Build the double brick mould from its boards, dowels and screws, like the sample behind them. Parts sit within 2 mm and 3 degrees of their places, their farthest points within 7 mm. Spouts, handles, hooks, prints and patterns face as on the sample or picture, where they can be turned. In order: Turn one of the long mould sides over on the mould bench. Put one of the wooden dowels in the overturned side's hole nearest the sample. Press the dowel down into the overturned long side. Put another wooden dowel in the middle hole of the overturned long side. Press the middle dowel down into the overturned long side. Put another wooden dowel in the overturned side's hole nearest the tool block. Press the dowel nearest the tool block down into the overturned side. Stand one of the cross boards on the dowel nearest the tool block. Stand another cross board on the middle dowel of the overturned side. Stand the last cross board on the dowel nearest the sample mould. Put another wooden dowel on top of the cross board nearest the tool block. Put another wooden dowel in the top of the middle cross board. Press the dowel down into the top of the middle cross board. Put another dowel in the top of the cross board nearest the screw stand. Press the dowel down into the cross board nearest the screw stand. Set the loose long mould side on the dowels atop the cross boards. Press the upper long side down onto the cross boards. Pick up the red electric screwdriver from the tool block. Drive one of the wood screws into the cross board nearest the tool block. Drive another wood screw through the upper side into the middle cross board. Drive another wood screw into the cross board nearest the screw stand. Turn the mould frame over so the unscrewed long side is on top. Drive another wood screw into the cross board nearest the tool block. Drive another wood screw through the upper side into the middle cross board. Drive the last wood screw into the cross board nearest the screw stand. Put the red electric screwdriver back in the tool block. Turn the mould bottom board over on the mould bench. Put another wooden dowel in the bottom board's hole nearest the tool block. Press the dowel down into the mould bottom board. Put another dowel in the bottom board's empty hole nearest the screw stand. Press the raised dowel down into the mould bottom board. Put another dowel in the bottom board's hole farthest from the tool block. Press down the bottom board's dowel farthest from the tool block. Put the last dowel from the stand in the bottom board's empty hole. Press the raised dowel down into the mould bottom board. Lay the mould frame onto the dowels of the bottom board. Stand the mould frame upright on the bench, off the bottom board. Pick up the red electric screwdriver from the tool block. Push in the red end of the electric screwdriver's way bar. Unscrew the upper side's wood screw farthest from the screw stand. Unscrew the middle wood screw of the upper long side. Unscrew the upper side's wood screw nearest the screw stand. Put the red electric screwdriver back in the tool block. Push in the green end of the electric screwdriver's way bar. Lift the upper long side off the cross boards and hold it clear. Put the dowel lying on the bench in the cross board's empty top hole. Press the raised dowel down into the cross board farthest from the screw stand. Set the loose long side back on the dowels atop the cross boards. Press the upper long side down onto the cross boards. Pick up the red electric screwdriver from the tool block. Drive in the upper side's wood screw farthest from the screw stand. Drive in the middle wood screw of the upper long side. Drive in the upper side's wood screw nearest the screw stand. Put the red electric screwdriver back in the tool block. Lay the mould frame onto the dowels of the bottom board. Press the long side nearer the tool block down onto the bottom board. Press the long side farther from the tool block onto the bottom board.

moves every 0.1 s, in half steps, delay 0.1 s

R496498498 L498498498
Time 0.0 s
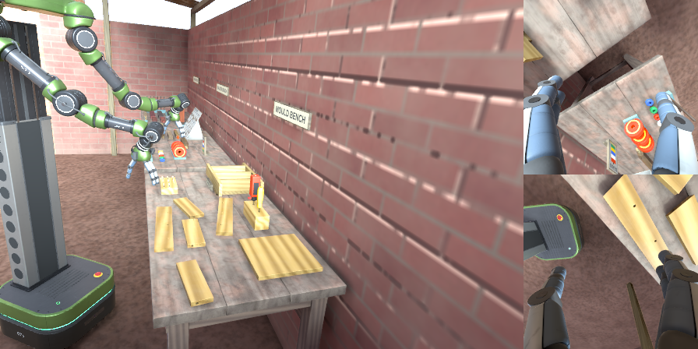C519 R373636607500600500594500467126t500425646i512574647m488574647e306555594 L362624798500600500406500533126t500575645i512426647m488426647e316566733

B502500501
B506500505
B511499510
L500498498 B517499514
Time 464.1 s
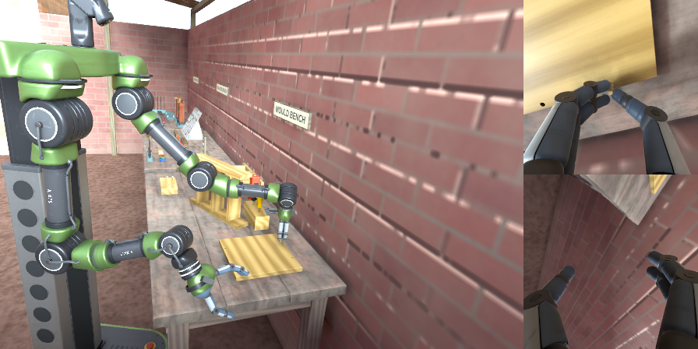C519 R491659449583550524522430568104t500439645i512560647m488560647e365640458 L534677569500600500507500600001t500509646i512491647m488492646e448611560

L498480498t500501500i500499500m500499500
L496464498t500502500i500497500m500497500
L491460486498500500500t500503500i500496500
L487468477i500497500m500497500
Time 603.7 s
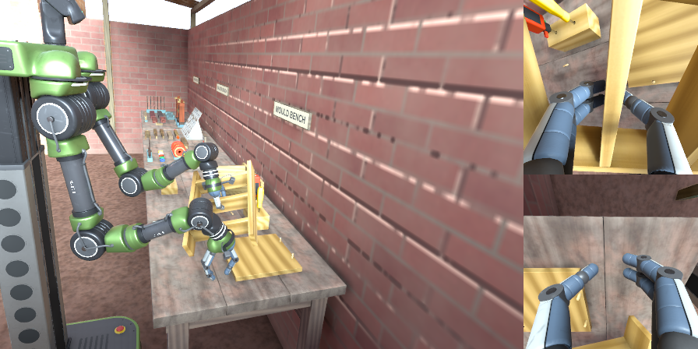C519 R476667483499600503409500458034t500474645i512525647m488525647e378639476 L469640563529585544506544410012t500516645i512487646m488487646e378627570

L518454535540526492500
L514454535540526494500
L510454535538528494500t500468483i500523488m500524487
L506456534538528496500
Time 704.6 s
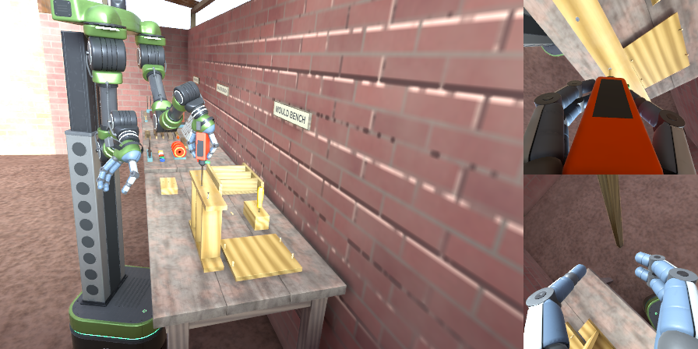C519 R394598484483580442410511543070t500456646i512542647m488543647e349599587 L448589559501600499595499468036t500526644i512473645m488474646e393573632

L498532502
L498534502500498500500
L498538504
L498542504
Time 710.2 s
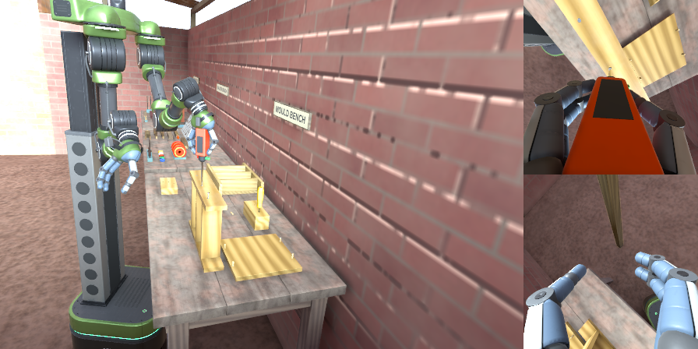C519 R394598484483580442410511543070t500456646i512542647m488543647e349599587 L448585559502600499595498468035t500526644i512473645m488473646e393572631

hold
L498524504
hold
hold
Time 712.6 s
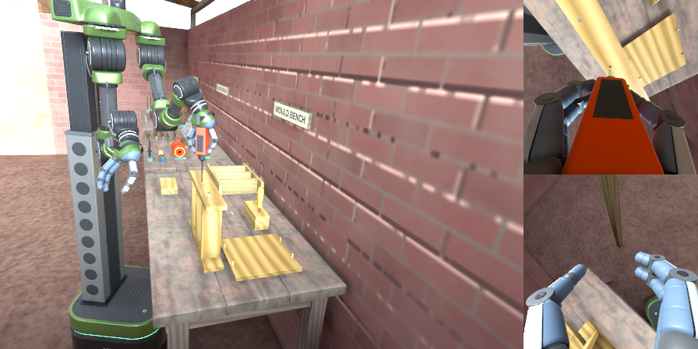C519 R394598484483580442410511543070t500456646i512542647m488543647e349599587 L448584559501600498595498468035t500526644i512473645m488473646e394572630

L498516506
hold
hold
hold
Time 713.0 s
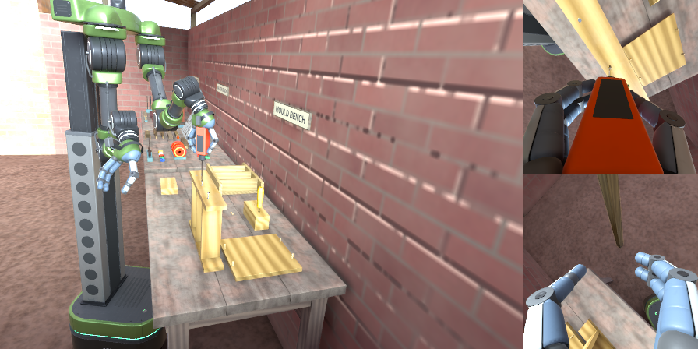C519 R394598484483580442410511543070t500456646i512542647m488543647e349599587 L448584559501600498595498468035t500526644i512473645m488473646e394572631

hold
L496518504
hold
hold
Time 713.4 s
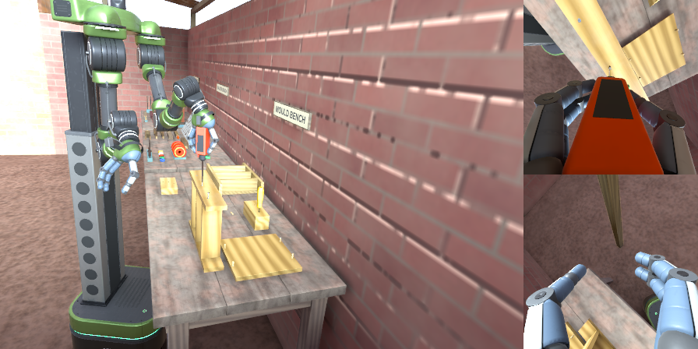C519 R394598484483580442410511543070t500456646i512542647m488543647e349599587 L448584559501600498595498468035t500526644i512473645m488473646e394572631

L496514504
L496508504
L496504504
L496500504
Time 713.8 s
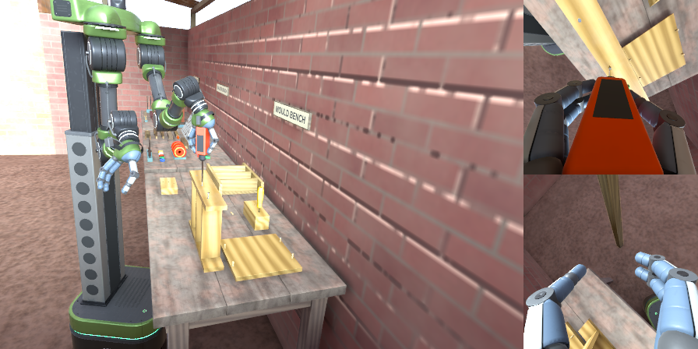C519 R394598484482580442410511543070t500456646i512542647m488543647e349599587 L448584559501600498595498468036t500526644i512473645m488473646e394572631

L496500504
hold
hold
hold
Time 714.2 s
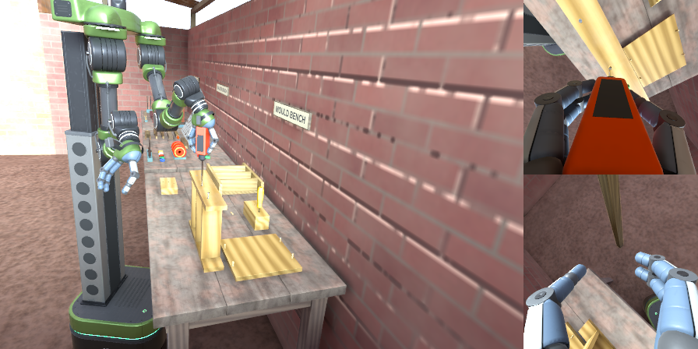C519 R394598483482580442410511543070t500456646i512542647m488543647e349599587 L448584559501600499595499468036t500526644i512473645m488473646e394572630

L498496502
L498492502
L498490504
hold
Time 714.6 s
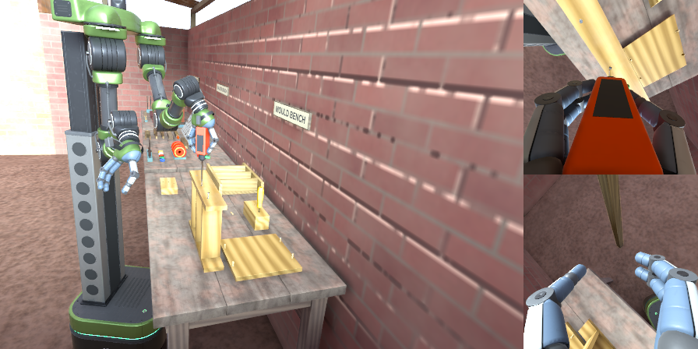C519 R394598484482580442410511543070t500456646i512542647m488543647e349599587 L448584559501600499595499468036t500526644i512473645m488473646e394572630

L496490508
L495492510
L495492512
L495492510
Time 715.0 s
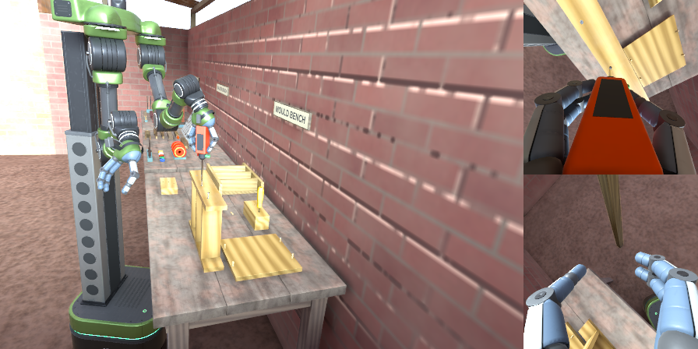C519 R394598483482580442410511543070t500456646i512542647m488543647e349599587 L448583560501600499595499468036t500526644i512473645m488473646e394572631

L495494510
L495494510
L495494512
L495492512
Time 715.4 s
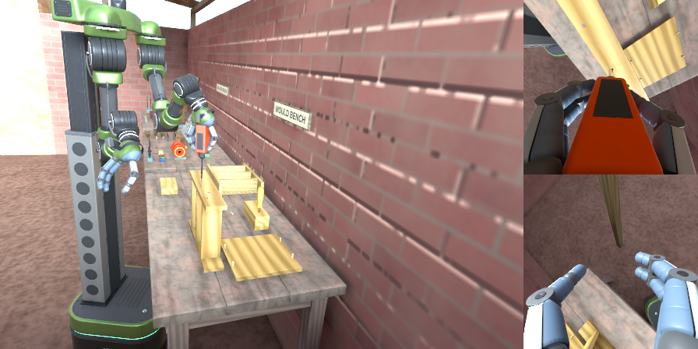C519 R394598484482580442410511543070t500456646i512542647m488543647e349599587 L447583561501600499595499468036t500526644i512473645m488473646e393573631

L493492514
L493492516
hold
L496494508
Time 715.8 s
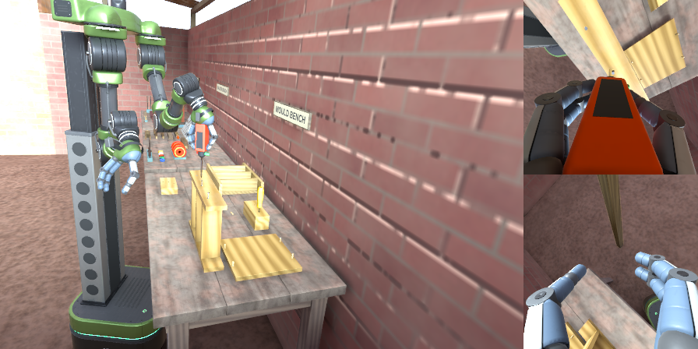C519 R394598484482580442410511543070t500456646i512542647m488543647e349599587 L446582564501600499595499468036t500526644i512473645m488473646e393574632

hold
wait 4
L498498502
hold
hold
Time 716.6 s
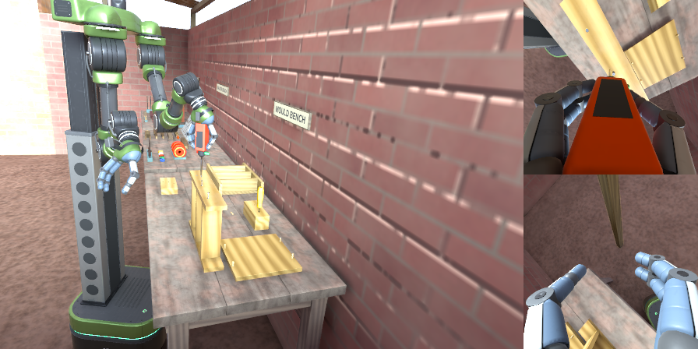C519 R394598484482580442410511543070t500456646i512542647m488543647e349599587 L446582564501600499595499468036t500526644i512473645m488473646e393574632

hold
L484490541500506500500
L470482578500512500500
L462478604500516500500
L460478610500516500500
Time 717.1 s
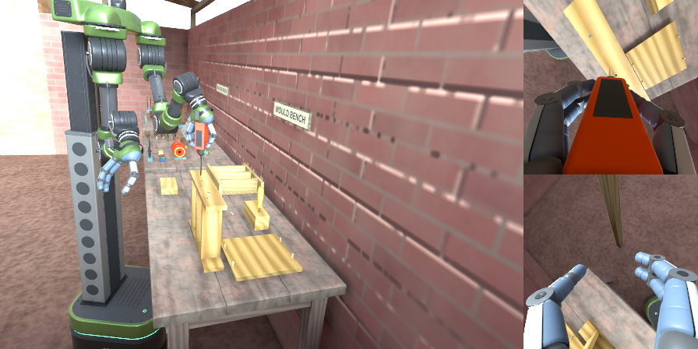C519 R394599483482580442410511543070t500456646i512542647m488543647e349599587 L445581569501600499594499465036t500526644i512473645m488473646e392577636

L466488604500514502500
L471502590500512502500
L479524557
L486540527502504500500
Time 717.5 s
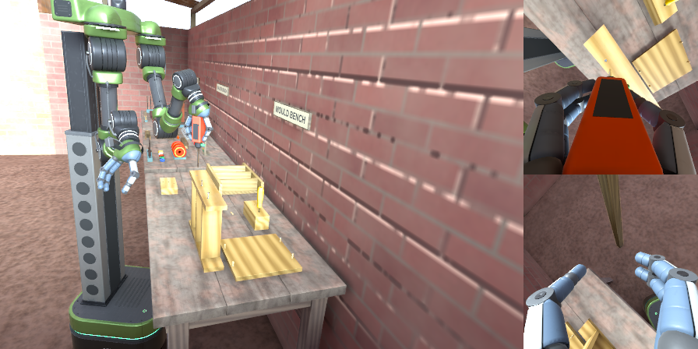C519 R394598484482580442410511543070t500456646i512542647m488543647e349599587 L439579587500600498590499457036t500526644i512473645m488473646e389584646

L492534508
hold
hold
hold
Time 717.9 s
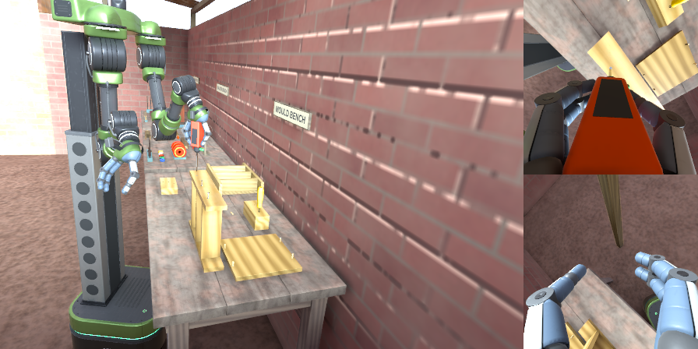C519 R394599483482580442410511543070t500456646i512542647m488543647e349599587 L437585590500600499590499456036t500526644i512473645m488473646e386588651

hold
L498504502
L500510500
L498512500
L498510500
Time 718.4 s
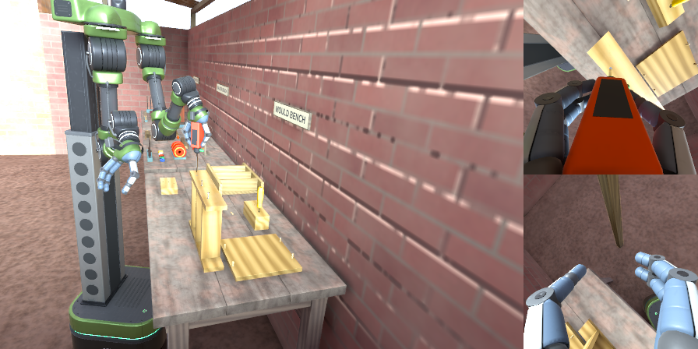C519 R394598484482580442410511543070t500456646i512542647m488543647e349599587 L437586590500600499590499456036t500526644i512473645m488473646e386588651

L498508502
L498508502
L498508504498500500500
L498508504
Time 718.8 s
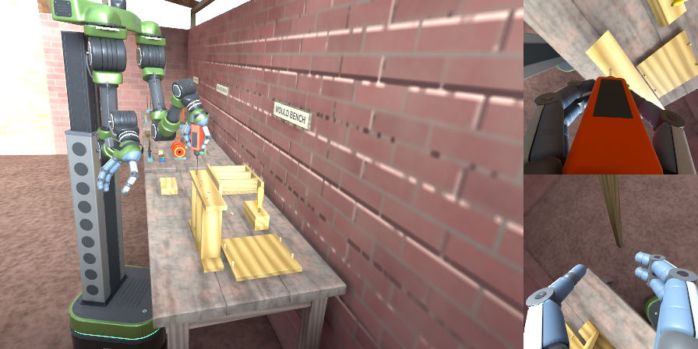C519 R394599484482580442410511543070t500456646i512542647m488543647e349599587 L438588589500600499590499456036t500526644i512473645m488473646e385589652

L498508504
L498512504
L498518502
L498524502
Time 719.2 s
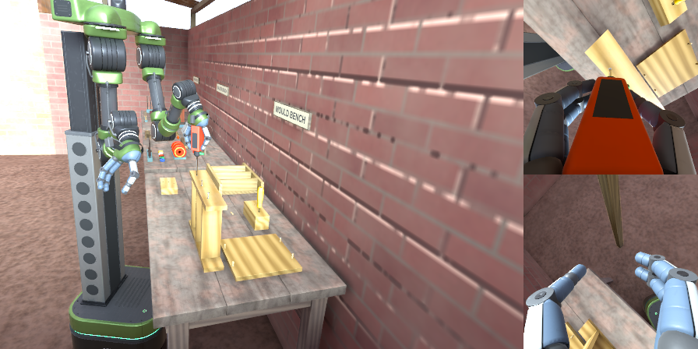C519 R394598484483580442410511543070t500456646i512542647m488543647e349599587 L438589590500600498590499456036t500526644i512473645m488473646e385589653

L498532502
L498534502
L498538502
L500542502
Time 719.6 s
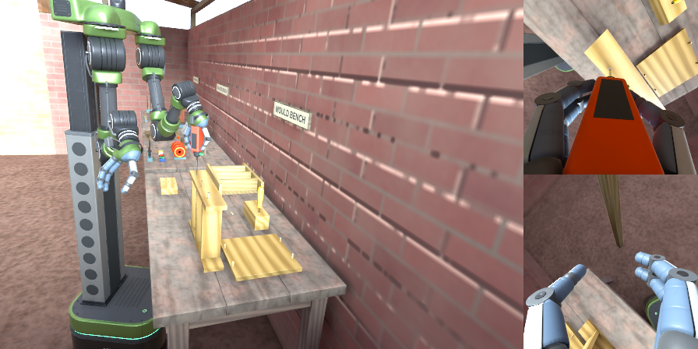C519 R394598484483580442410511543070t500456646i512542647m488543647e349599587 L437590590501600498589498455035t500526644i512473645m488473646e385589653

L500544502
hold
hold
hold
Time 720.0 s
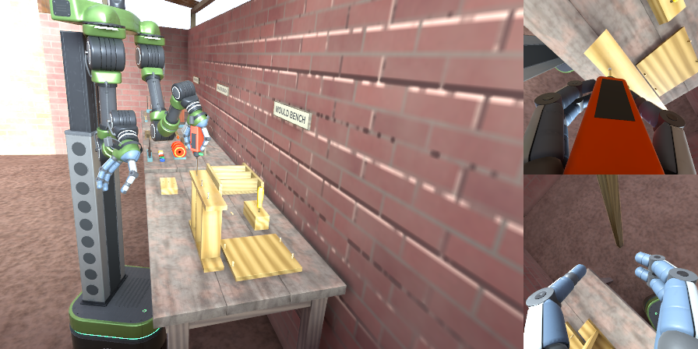C519 R393598484483580442410511543070t500456646i512542647m488543647e349599587 L437590589501600498588498453035t500525644i512474645m488473646e384589654

hold
L502540504
hold
L500538504
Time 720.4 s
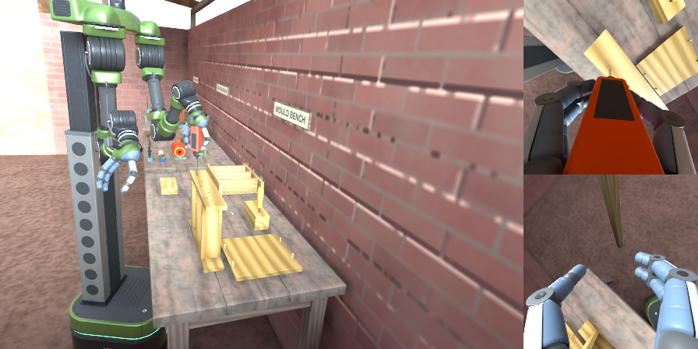C519 R393598484483580442410511543070t500456646i512542647m488543647e349599587 L437590589501600498588498453035t500525644i512473645m488473646e385589653

hold
hold
L500538502
hold
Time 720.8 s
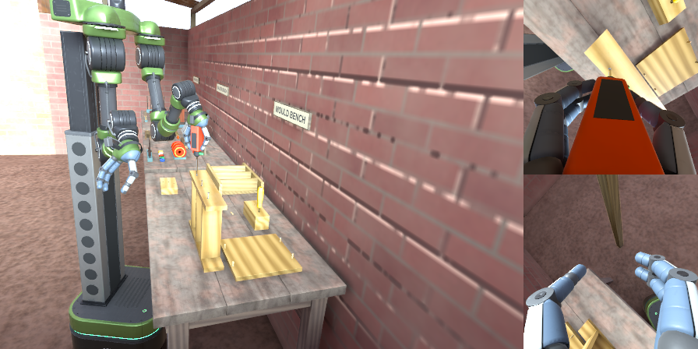C519 R393598484483580442410511543070t500456646i512542647m488543647e349599587 L437589590501600498589498454035t500525644i512473645m488473646e385589653

hold
hold
hold
hold
